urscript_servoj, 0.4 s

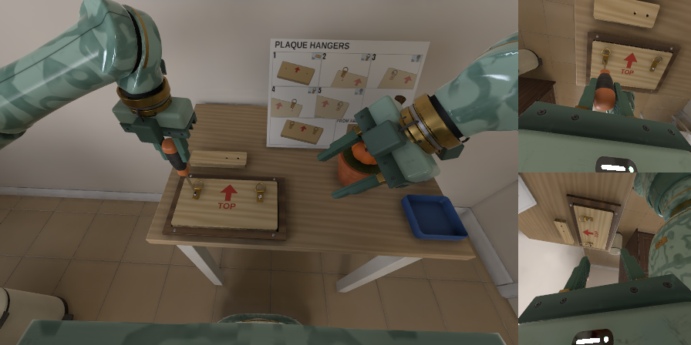R joints 73 58 -54 137 -108 87 120, 347 -114 235, 5 59 -80, -93 -27 -25, 56. L joints 81 41 -65 118 138 -139 -61, 420 175 192, 2 0 -100, -11 -99 -1, 29. Torso joints 339. Base. Head 1 54. Camera 139 2 516, 59 1 -80, 2 -100 0
servoj([1.2669, 1.0056, -0.9506, 2.3890, -1.8787, 1.5205, 2.0930]) # right
rq_move(125) # right
servoj([1.4182, 0.7221, -1.1332, 2.0530, 2.4067, -2.4174, -1.0640]) # left
rq_move(188) # left
set_torso([0.339])
set_base([0.000, 0.000, 0.0000])
set_head([0.0237, 0.9348])

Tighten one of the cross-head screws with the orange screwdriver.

servoj([1.2704, 1.0042, -0.9495, 2.3879, -1.8771, 1.5231, 2.0930]) # right
servoj([1.4143, 0.7230, -1.1327, 2.0491, 2.4097, -2.4206, -1.9941]) # left
rq_move(254) # left
set_torso([0.338])
set_base([0.000, 0.000, 0.0001])
